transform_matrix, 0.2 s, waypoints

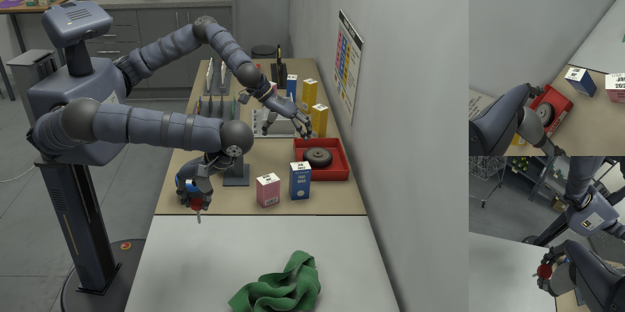R 508 -350 185, 0 0 -100, -96 29 0, 26, tips 15 25 125, 24 65 126, 6 66 125, -10 43 56, -22 42 51. L 671 63 141, 10 4 -99, -98 17 -9, 96, tips 16 21 118, 21 -114 121, 4 -116 120, -13 -116 116, -28 -111 98. Base. Camera 776 -1053 801, -20 81 -55, 98 22 -3
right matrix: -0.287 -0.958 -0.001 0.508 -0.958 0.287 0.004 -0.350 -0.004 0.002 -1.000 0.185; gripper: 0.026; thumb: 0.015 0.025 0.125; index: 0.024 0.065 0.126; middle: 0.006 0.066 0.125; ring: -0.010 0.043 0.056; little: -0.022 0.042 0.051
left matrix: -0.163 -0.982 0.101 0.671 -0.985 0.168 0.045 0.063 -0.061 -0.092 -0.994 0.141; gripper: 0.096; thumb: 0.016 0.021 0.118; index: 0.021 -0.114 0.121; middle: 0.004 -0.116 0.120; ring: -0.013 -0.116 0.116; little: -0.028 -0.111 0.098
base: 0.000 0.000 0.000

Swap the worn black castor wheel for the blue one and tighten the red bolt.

right matrix: -0.287 -0.958 0.000 0.508 -0.958 0.287 0.005 -0.350 -0.005 0.001 -1.000 0.185; gripper: 0.011; thumb: 0.017 0.047 0.118; index: 0.022 0.051 0.122; middle: 0.006 0.057 0.121; little: -0.021 0.042 0.051
left matrix: 0.028 -0.997 0.071 0.627 -0.998 -0.025 0.051 0.031 -0.050 -0.072 -0.996 0.142; thumb: 0.015 0.021 0.118; index: 0.021 -0.118 0.118; middle: 0.004 -0.115 0.120; ring: -0.013 -0.116 0.117; little: -0.028 -0.113 0.096
